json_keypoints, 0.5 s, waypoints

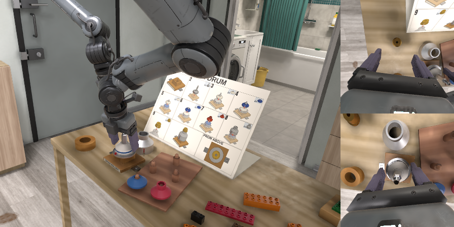R 333 2 68, 29 8 -95, 28 -96 0, 70. L 426 168 132, 32 -7 -94, -20 -98 0, 84. Base. Camera -156 -654 537, 67 63 -40, 70 -71 6
{"right": {"points": [297.8, -8.0, 182.1, 319.7, 45.3, 67.6, 345.4, -41.4, 67.8]}, "left": {"points": [387.5, 176.0, 245.0, 415.5, 117.3, 131.6, 436.7, 218.8, 131.6]}, "base": [0.0, 0.0, 0.000]}

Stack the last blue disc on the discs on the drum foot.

{"right": {"points": [293.4, -24.7, 246.5, 309.4, 30.8, 132.0, 344.1, -52.6, 132.1]}, "left": {"points": [387.5, 176.1, 245.0, 415.6, 117.4, 131.6, 436.7, 218.9, 131.7]}, "base": [0.1, -0.1, 0.000]}
